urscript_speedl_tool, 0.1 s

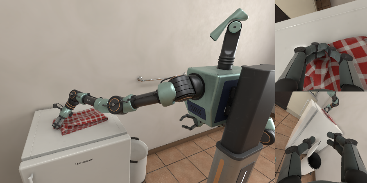R 350 575 920, -98 12 -13, -17 -70 69, 30, tips 0 -24 145, 12 23 147, -12 23 146. L -490 550 783, -55 78 -29, -25 18 95, 0, tips 0 15 146, 12 7 134, -12 4 135. Camera 1419, 1 35 94, 100 -4 0

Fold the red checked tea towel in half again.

speedl(in_tool([0.000, 0.000, 0.000, 0.00, 0.00, 0.00]), a=5) # right
rq_move(193) # right
set_thumb([0.000, 0.000, 0.000]) # right
set_index([0.000, 0.000, 0.000]) # right
set_middle([0.000, 0.000, 0.000]) # right
speedl(in_tool([0.000, 0.003, 0.000, 0.00, 0.00, 0.00]), a=5) # left
rq_move(254) # left
set_thumb([0.000, -0.143, -0.148]) # left
set_index([0.000, 0.000, 0.000]) # left
set_middle([0.000, 0.000, 0.000]) # left
